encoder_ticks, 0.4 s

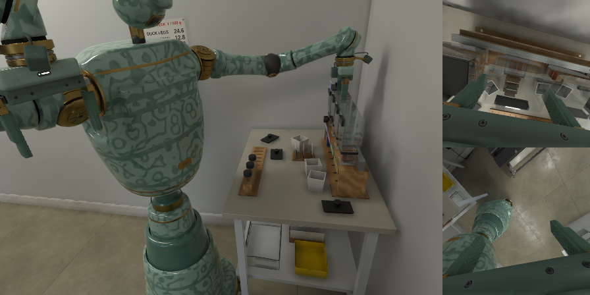R joints -36 99 84 132 -119 156 173, 250 -342 455, 0 0 -100, 0 -100 0, 110. L joints 65 62 -33 63 116 -138 65, 469 589 281, 1 0 -100, 40 -92 0, 92. Torso joints 387. Base. Camera 730 -490 610, -58 68 -45, 79 61 -10
1643,3170,3009,3552,691,3820,4012,110,2785,2759,1669,2762,3368,475,2790,92,387,0,0,2048

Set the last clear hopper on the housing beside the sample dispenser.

1642,3174,3012,3551,695,3817,4017,110,2780,2753,1669,2754,3356,482,2781,87,387,0,0,2048
